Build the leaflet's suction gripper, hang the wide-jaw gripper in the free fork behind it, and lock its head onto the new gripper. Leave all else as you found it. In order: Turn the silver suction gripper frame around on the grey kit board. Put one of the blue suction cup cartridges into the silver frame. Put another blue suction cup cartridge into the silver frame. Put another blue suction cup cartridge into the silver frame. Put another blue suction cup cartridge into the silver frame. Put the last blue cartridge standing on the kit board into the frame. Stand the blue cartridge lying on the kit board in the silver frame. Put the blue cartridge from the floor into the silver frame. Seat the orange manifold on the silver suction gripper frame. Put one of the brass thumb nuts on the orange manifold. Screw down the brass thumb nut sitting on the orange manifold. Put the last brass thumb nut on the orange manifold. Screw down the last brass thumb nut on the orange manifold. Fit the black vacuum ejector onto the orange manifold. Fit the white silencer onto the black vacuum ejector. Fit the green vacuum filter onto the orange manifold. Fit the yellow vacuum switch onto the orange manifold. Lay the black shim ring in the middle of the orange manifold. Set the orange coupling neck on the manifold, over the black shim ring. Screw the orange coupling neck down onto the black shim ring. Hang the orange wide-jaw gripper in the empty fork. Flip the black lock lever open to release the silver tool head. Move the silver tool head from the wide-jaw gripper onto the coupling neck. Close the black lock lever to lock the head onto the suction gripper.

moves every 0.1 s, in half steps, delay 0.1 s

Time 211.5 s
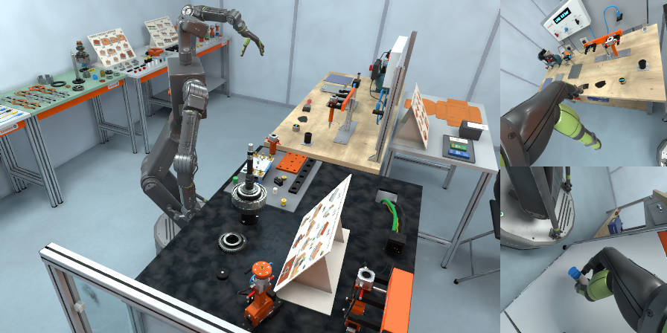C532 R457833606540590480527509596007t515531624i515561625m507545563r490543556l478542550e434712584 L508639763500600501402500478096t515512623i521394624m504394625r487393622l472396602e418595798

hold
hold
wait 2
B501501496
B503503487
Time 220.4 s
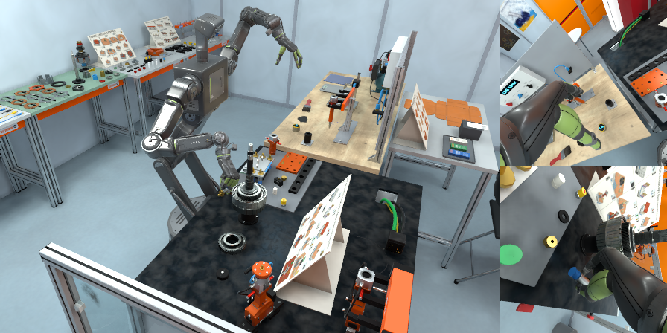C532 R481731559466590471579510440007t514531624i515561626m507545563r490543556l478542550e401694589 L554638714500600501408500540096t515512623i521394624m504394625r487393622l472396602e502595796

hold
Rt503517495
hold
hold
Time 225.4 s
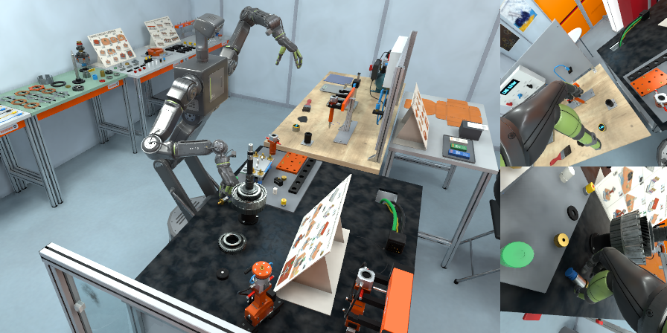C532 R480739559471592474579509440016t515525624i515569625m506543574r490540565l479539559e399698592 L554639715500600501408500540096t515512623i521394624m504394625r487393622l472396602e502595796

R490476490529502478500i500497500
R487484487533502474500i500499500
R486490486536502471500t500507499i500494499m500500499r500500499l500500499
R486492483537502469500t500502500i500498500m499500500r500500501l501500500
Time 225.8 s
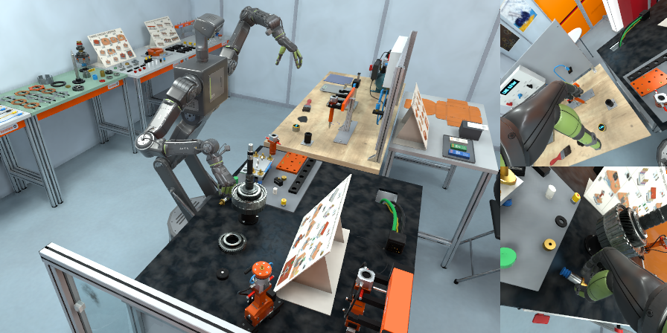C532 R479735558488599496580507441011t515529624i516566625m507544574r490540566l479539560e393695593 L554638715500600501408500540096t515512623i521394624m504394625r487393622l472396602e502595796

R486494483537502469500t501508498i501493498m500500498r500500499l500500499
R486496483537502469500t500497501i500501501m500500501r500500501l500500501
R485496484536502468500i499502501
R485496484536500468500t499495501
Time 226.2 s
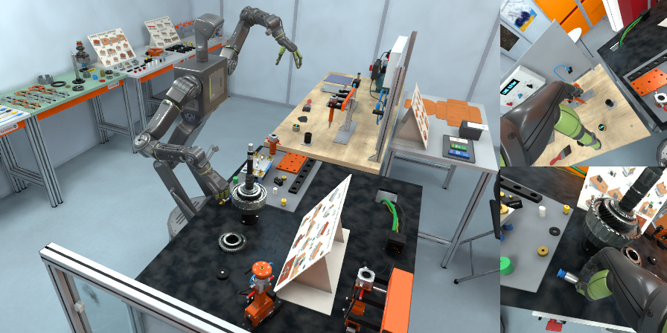C532 R477735555508598520581505442003t516534623i516561624m506543573r490540565l479539559e389698598 L554638715500600501408500540096t515512623i521394624m504394625r487393622l472396602e502595796

R487498484537500469500
R489502486537502469500
R492510491531502475500
R496516496523500481500
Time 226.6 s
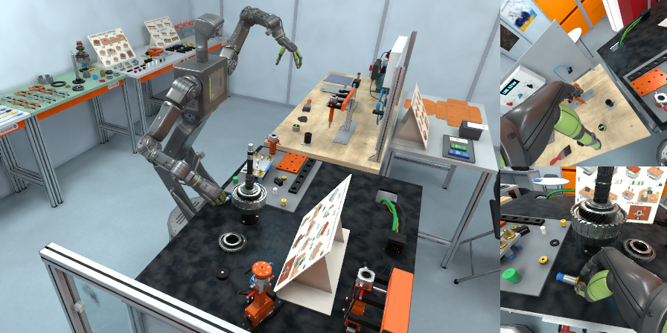C532 R475734552531584545581501442009t515529625i515564625m506543574r490540566l478539560e392703601 L553638714500600501408500540096t515512623i521394624m504394625r487393622l472396602e502595796

R497514500516500487500
hold
hold
hold
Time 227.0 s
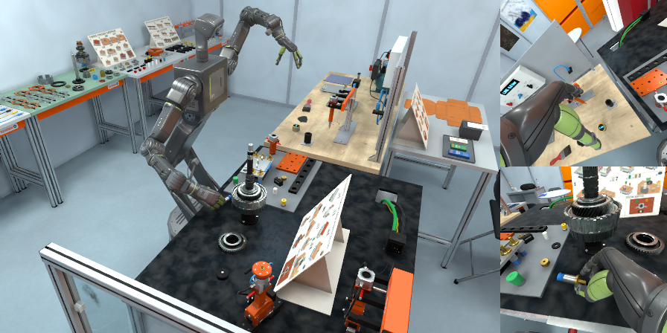C532 R475737552539574555581500442009t515529625i515564625m506543574r490540566l478539560e395706601 L554638714500600501408500540096t515512623i521394624m504394625r487393622l472396602e502595796

hold
hold
R500506500500502500500
R500512497
R500516497500502500500
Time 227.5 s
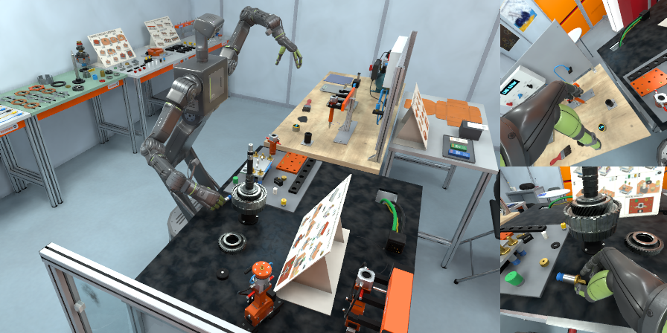C532 R475738551539574554581500441009t515529625i515564625m506543574r490540566l478539560e395706602 L554638714500600501408500540096t515512623i521394624m504394625r487393622l472396602e502595796

R499514499
R500512500500502500500
R500510500
R499506501
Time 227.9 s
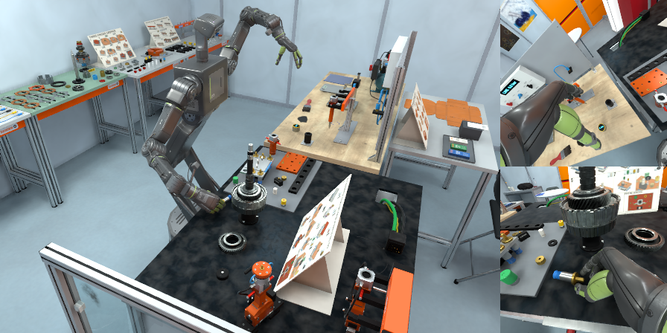C532 R475741551540574554580500440009t515529625i515564625m506543574r490540566l478539560e396707602 L554638714500600501408500540096t515512623i521394624m504394625r487393622l472396602e502595796

R500500503497500500500
hold
hold
R499498501
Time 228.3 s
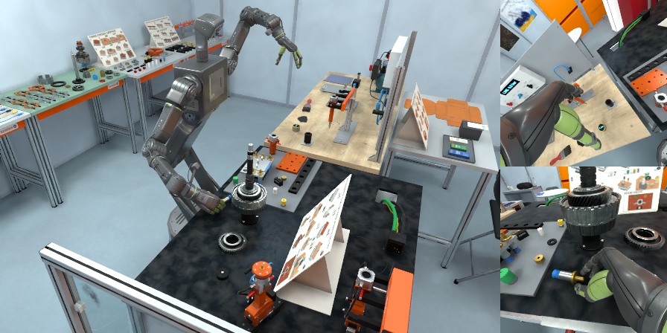C532 R475742551540575553580500440009t515529625i515564625m506543574r490540566l478539560e396707602 L554638714500600501408500540096t515512623i521394624m504394625r487393622l472396602e502595796

R499500501
R500502503
R500502503
R500502503
R500498503
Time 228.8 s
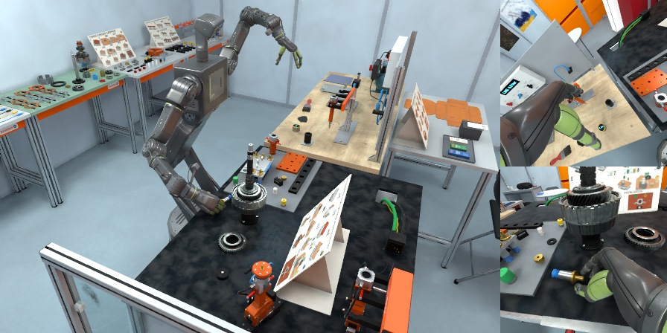C532 R474743551540575553580500440009t515529625i515564625m506543574r490540566l478539560e397708603 L554638714500600501408500540096t515512623i521394624m504394625r487393622l472396602e502595796

hold
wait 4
R499492501
R499488501501498499500
R499488501
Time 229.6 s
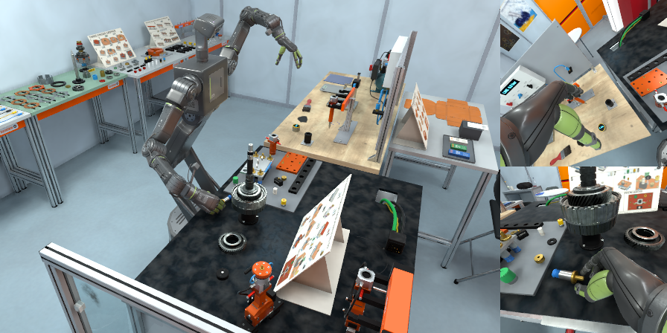C532 R474742551540575553580500440009t515529624i515564625m506543574r490540566l478539560e396707603 L554638714500600501408500540096t515512623i521394624m504394625r487393622l472396602e502595796

hold
hold
Rt500506500i501495500
hold
Ri500494500
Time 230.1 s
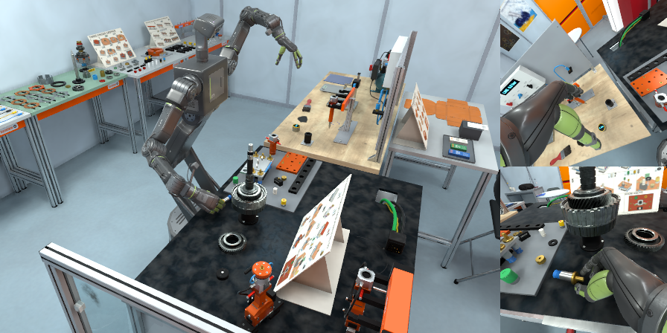C532 R474741551540574554581500441009t515530624i515564626m506543574r490540566l478539560e396707602 L554638714500600501408500540096t515512623i521394624m504394625r487393622l472396602e502595796

Rt500505500i500495500
Rt500505500i500495500
Rt500501499i500498499
Rt500505497i501493497m500500499r500500499l500500499
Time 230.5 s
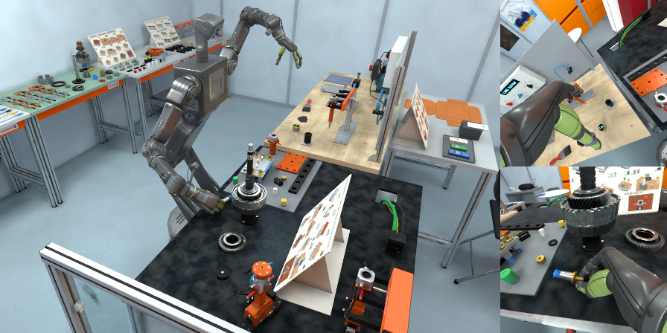C532 R474741551540574554581500441000t515536625i516558626m506543574r490540566l478539560e396707602 L554638714500600501408500540096t515512623i521394624m504394625r487393622l472396602e502595796

Rt501511496i502488495m500500497r500500497l501500497
Rt501515495i502486495
Rm500500497r500500497l501501497
Rm500500497r500500497l501500497
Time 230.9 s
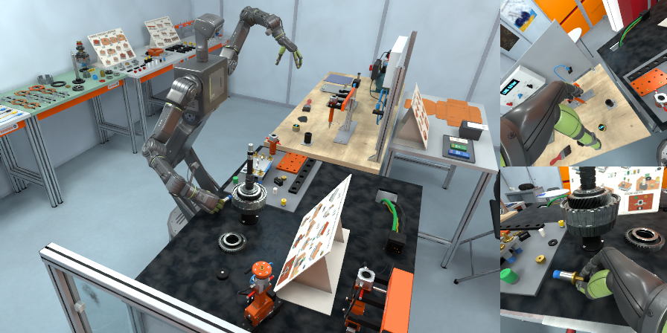C532 R474741551540574554581500441000t515537624i516556625m506544572r490540564l479539558e396707602 L554638714500600501408500540096t515512623i521394624m504394625r487393622l472396602e502595796

Rm500500497r500500497l501500498
Rm500500497r500500497l500500498
hold
R500492503496500504500t502513495m500500497r500501497l500500498
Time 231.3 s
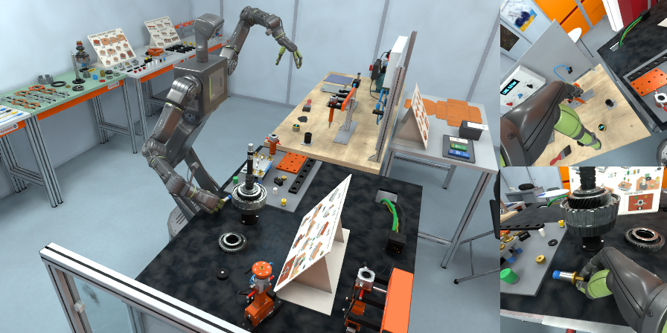C532 R474741551540574554581500441000t515537624i516556625m506544569r490540560l479539555e396707602 L554638714500600501408500540096t515512623i521394624m504394625r487393622l472396602e502595796

R501486504493500507500
R501480504489500508500m500500497l500501498
R501478507487500510500
R501480507489500508500t502513496m500501497r499501499
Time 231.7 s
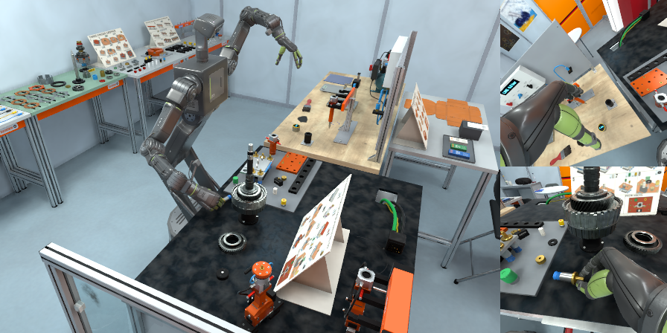C532 R474740551537577551580500441000t515537624i516557625m507544566r490541558l479539553e395706602 L554638714500600501408500540096t515512623i521394624m504394625r487393622l472396602e502595796

R501484504491500506500
R501490501494500503500r500501499l500501499
hold
hold
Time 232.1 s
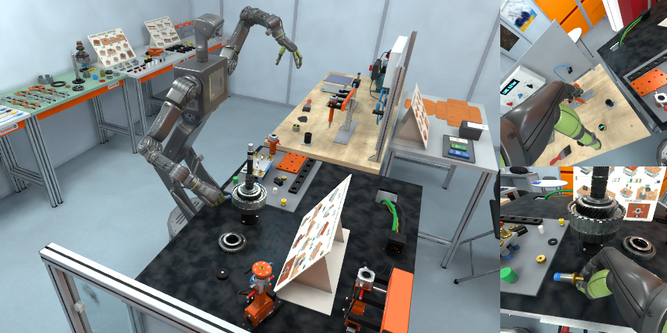C532 R475737551533583545580500441000t515537624i516557625m507545563r490541557l478541552e392704602 L554638715500600501408500540096t515512623i521394624m504394625r487393622l472396602e502595796

Rr500502499
hold
hold
R501490507493496504500
R504482510486492508500
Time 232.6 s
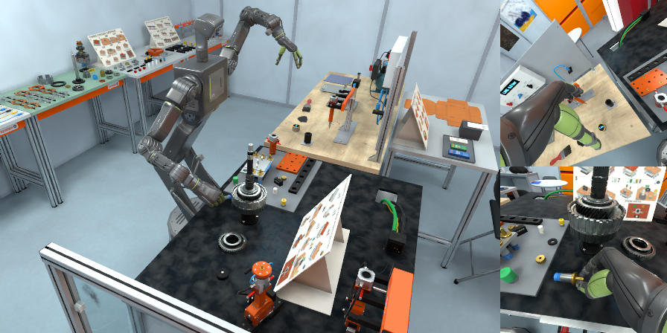C532 R475737551532584544581500441000t515537624i516557625m507545563r490543556l478541551e392704602 L554638714500600501408500540096t515512623i521394624m504394625r487393622l472396602e502595796

R507472513479490512500
R507466516471488517500
R508462517470486518500
R508464517470486518500
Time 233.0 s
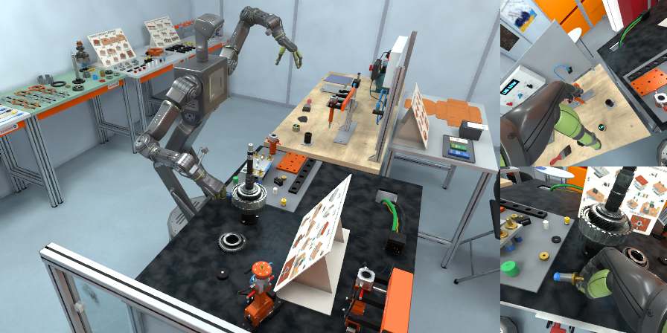C532 R476731553520593531585499448000t515537624i516557625m507545563r490543556l478541551e390700600 L554638714500600501408500540096t515512623i521394624m504394625r487393622l472396602e502595796

R508468520470484515500
R508470520470482512500
R508472520472478511500
R507476521473474507500
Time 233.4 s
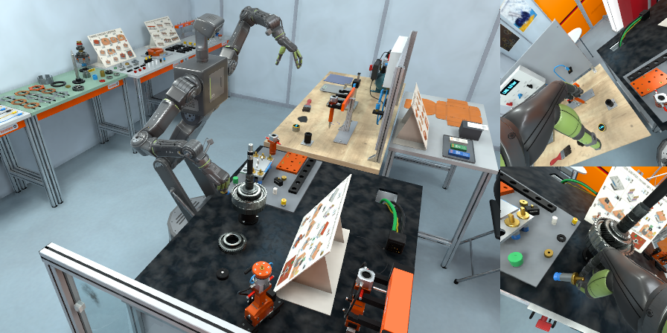C532 R477725556507599511591498459000t515537624i516557625m507545563r490543556l478541551e388695597 L554638714500600501408500540096t515512623i521394624m504394625r487393622l472396602e502595796

R508478523474474505500
R508476523474474505500
R508478523473474507500
R508478523472474505500
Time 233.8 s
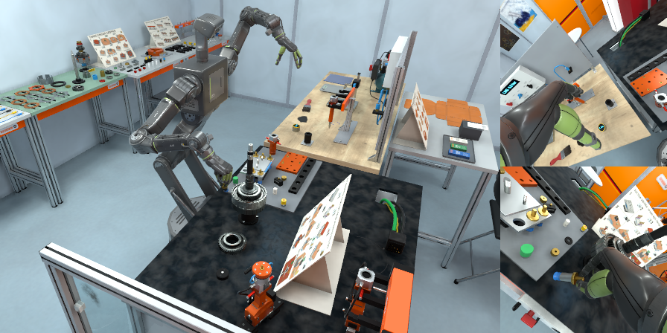C532 R479721560501600491597497478000t515537624i516557625m507545563r490543556l478541551e387692595 L554638714500600501408500540096t515512623i521394624m504394625r487393622l472396602e502595796

R508480523473474507500
R507480524474474505500
R508480526476472501500
R508482526477470500500
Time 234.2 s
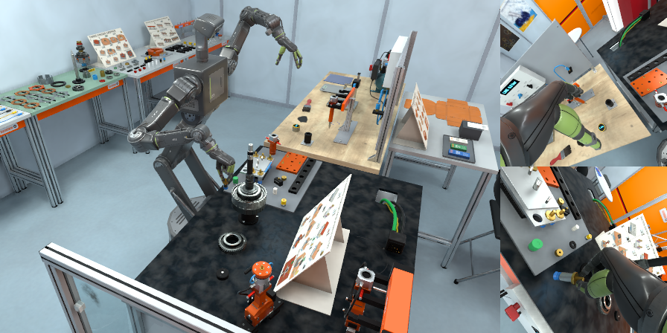C532 R480717563500596473600499495000t515537624i516557625m507545563r490543556l478541551e386689594 L554638715500600501408500540096t515512623i521394624m504394625r487393622l472396602e502595796

R508484528480468497500
R509486530483468494500
R511486531483468494500
R509488530483468494500
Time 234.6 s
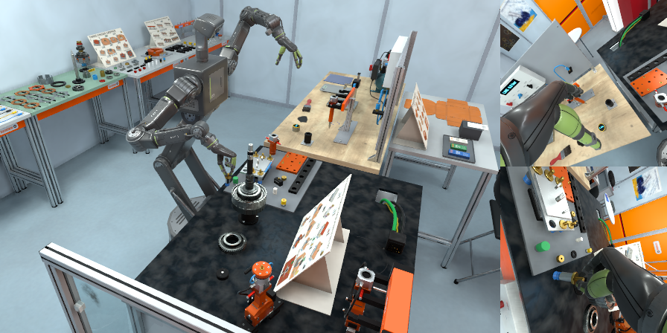C532 R483713569511590459598498521000t515537624i516557625m507545563r490543556l478541551e384689595 L554638715500600501408500540096t515512623i521394624m504394625r487393622l472396602e502595796

R509488530483466491500
R509488530482466493500
R511486528483466494500
R512488530483466494500
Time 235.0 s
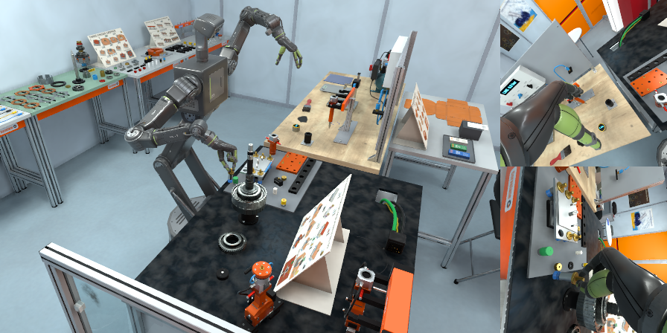C532 R486711575527583451589498545000t515537624i516557625m507545563r490543556l478541551e382689597 L554638715500600501408500540096t515512623i521394624m504394625r487393622l472396602e502595796

R512490533486468494500
R515490536489468494500e497488494
R519488540494468494500
R522490546496468496500
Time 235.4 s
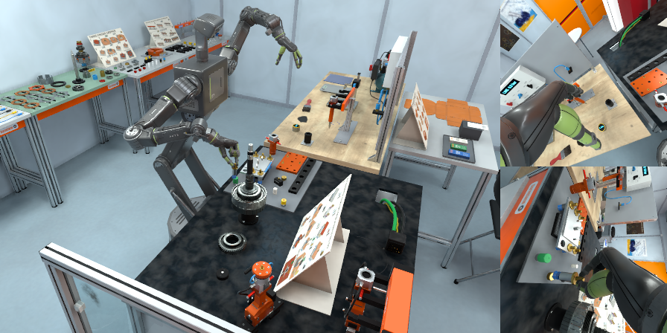C532 R490708582542577451575500566000t515537624i516556625m507545563r490543556l478541551e381688597 L554638715500600501408500540096t515512623i521394624m504394625r487393622l472396602e502595796

R522492546496468496500
R522492546496470496500
R522496546499480496500
R519500546500490497500
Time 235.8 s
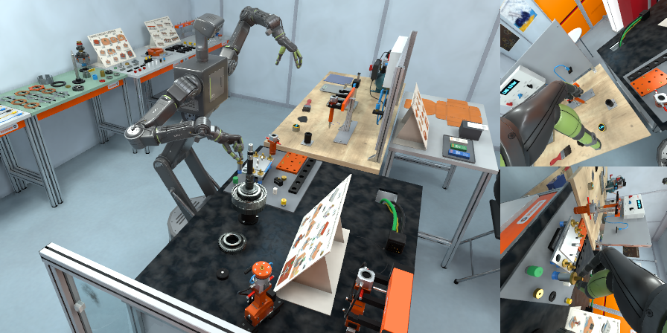C532 R495707592554574460559500581000t515537624i516556625m507545563r490543556l478541551e384685593 L554638715500600501408500540096t515512623i521394624m504394625r487393622l472396602e502595796

R518502544
R516502540
R510500524500500500500
hold
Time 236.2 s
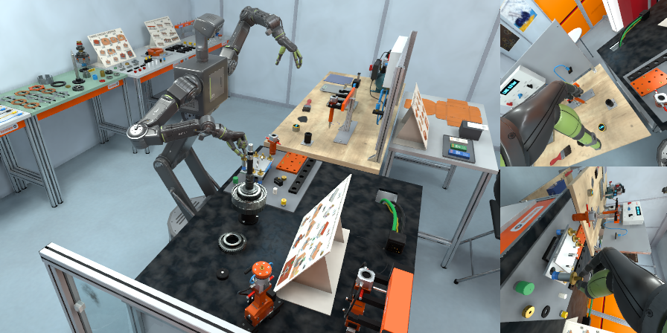C532 R499708599556573461557500582000t515537624i516556625m507545563r490543556l478541551e387682589 L554638715500600501408500540096t515512623i521394624m504394625r487393622l472396602e502595796

hold
R499498501
hold
hold
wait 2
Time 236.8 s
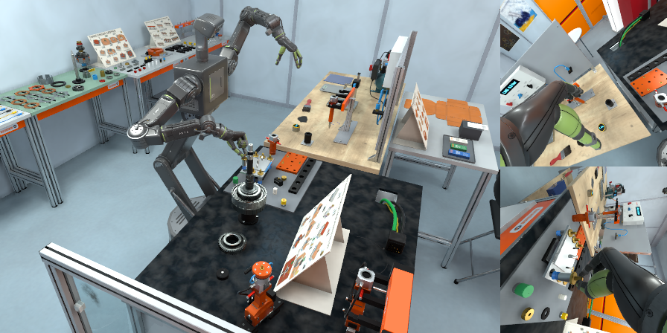C532 R499708600556573461557500582000t515537624i516556625m507545563r490543556l478541551e388682589 L554638715500600501408500540096t515512623i521394624m504394625r487393622l472396602e502595796

R506500500506500500500e504490493
R510504499508500500500
R508508500507500502500
R503510503
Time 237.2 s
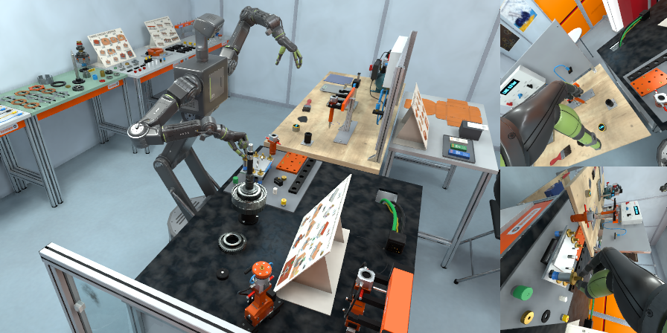C532 R501709600556575464557497582000t515537624i516556625m507545563r490543556l478541551e388680588 L554638715500600501408500540096t515512623i521394624m504394625r487393622l472396602e502595796

R500506503501500499500
hold
hold
hold
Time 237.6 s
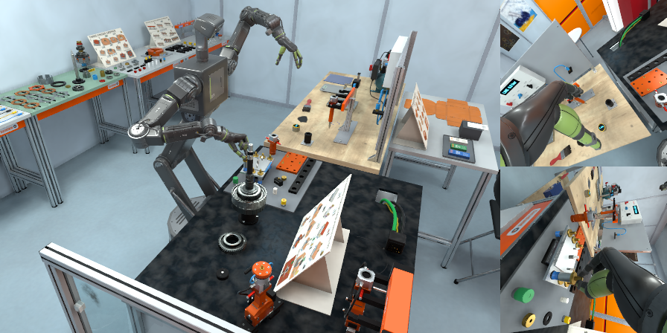C532 R501710600556575465557496582000t515537624i516556625m507545563r490543556l478541551e389681588 L554638715500600501408500540096t515512623i521394624m504394625r487393622l472396602e502595796

hold
R500502503
R499506504
R499508501
R499508501
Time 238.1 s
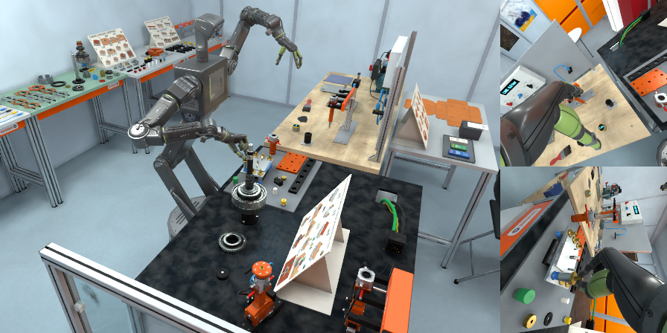C532 R501711601556575465557496582000t515537624i516556625m507545563r490543556l478541551e389681588 L554638715500600501408500540096t515512623i521394624m504394625r487393622l472396602e502595796

hold
hold
hold
R499516501
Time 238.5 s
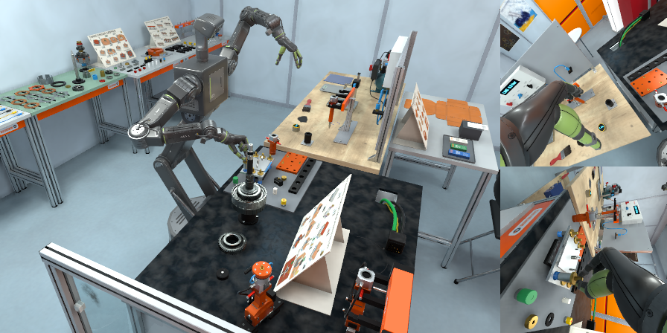C532 R501712601556575465557496582000t515537624i516556625m507545563r490543556l478541551e388681588 L554638715500600501408500540096t515512623i521394624m504394625r487393622l472396602e502595796

R500532503
R501540501
R500540500
R500532500
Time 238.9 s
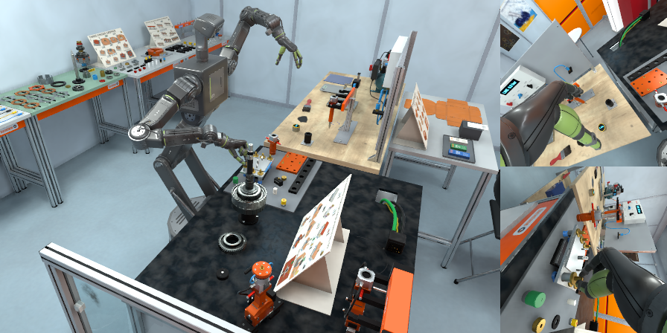C532 R501719600556575465557496582000t515537624i516556625m507545563r490543556l478541551e388683589 L554638715500600501408500540096t515512623i521394624m504394625r487393622l472396602e502595796

R499522501
hold
R499502501
hold
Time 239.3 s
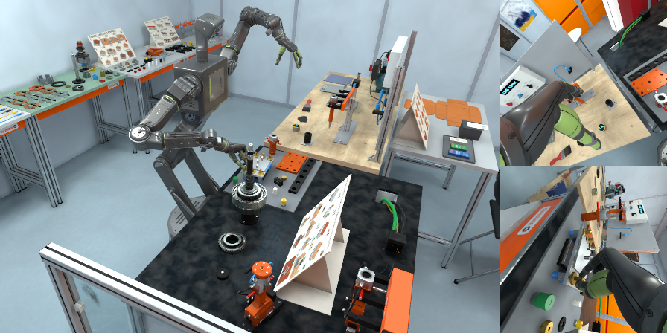C532 R501724600556575465557496582000t515537624i516556625m507545563r490543556l478541551e388685590 L554638715500600501408500540096t515512623i521394624m504394625r487393622l472396602e502595796

hold
hold
hold
R501498501
hold
